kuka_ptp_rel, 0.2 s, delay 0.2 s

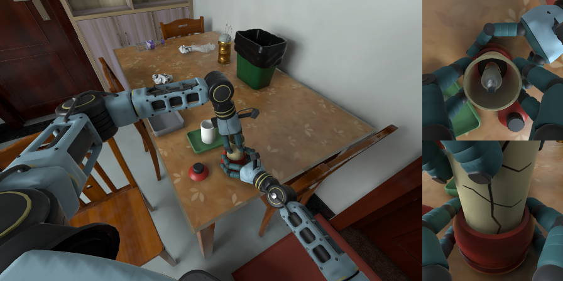R joints 27 11 -56 79 -112 13 -131, 527 139 35, 50 83 -24, 85 -52 0, 67, tips 19 -40 131, 19 43 132, -19 51 131, -19 -49 131. L joints 73 45 -75 95 83 -77 71, 525 138 113, 11 -28 -95, -92 -38 0, 44, tips 19 30 131, 19 -30 131, -19 -30 131, -19 29 131. Torso joints 640. Base. Head 26 48. Camera 124 35 578, 60 29 -74, 44 -90 0

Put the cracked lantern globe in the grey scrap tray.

R: GRIP(52.1)
L: PTP_REL {A1 2.88, A2 -0.04, A3 2.00, A4 0.60, A5 2.09, A6 -3.84, A7 1.47}
L: GRIP(29.2)
